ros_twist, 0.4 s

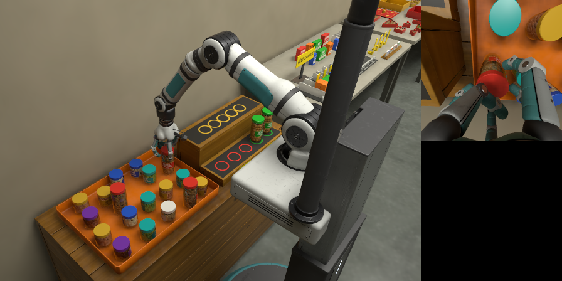R 661 -2 129, 0 0 -100, 78 63 0, 63, tips 0 28 100, 42 -14 147, 26 37 147, -27 37 146, -43 -14 147. Base. Camera -261 839 1141, 50 -62 -61, -76 -65 4

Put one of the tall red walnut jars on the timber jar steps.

twist: {linear: {x: -0.001, y: 0.001, z: -0.007}, angular: {x: 0.00, y: 0.00, z: 0.00}}
gripper: {position: 0.055}
thumb: {thumb_x: 0.000, thumb_y: 0.000, thumb_z: 0.000}
index: {index_x: -0.028, index_y: 0.010, index_z: -0.001}
middle: {middle_x: -0.017, middle_y: -0.022, middle_z: 0.000}
ring: {ring_x: 0.018, ring_y: -0.024, ring_z: 0.000}
little: {little_x: 0.026, little_y: 0.009, little_z: -0.001}
cmd_vel: {linear: {x: 0.000, y: 0.000}, angular: {z: 0.000}}
